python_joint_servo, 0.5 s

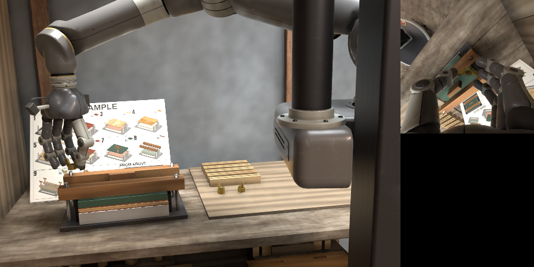R joints -43 68 50 60 -74 84 9, 350 652 996, 0 -1 -100, 57 82 -1, 46, tips 0 -34 176, 30 26 177, 0 36 179, -30 27 177. Torso joints 873. Base. Camera -628 272 1265, 98 6 -21, 5 -100 -3
arm.servo_j([-0.754, 1.195, 0.880, 1.044, -1.285, 1.474, 0.151])
arm.gripper.move(0.046)
arm.move_thumb(0.000, -0.034, 0.176)
arm.move_index(0.030, 0.026, 0.177)
arm.move_middle(0.000, 0.036, 0.179)
arm.move_ring(-0.030, 0.027, 0.177)
torso.move(0.873)
base.move(0.000, 0.000, 0.000)

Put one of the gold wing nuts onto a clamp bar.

arm.servo_j([-0.806, 1.242, 0.861, 0.987, -1.292, 1.458, 0.128])
arm.gripper.move(0.031)
arm.move_thumb(0.000, -0.026, 0.174)
arm.move_index(0.030, 0.027, 0.177)
arm.move_middle(0.000, 0.024, 0.177)
